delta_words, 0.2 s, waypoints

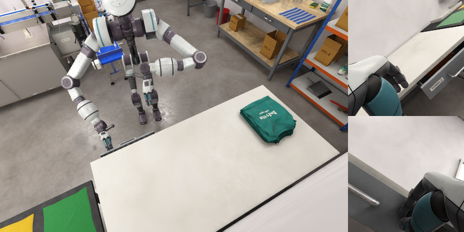R -573 1365 677, 38 52 -77, 23 -86 -46, 3, tips 21 46 153, 30 69 154, 6 70 154. L -261 1160 1004, 6 97 -25, -20 26 94, 70, tips 21 -13 153, 30 -103 155, 5 -103 154. Base. Camera 2094, -4 81 59, 100 5 0

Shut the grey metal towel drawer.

R right 3 near 9 tipaway 0 open 4t501499500i500501500m499508503 L down 1 near 1 tipaway 0 open 1t500500500i500501500m500501500
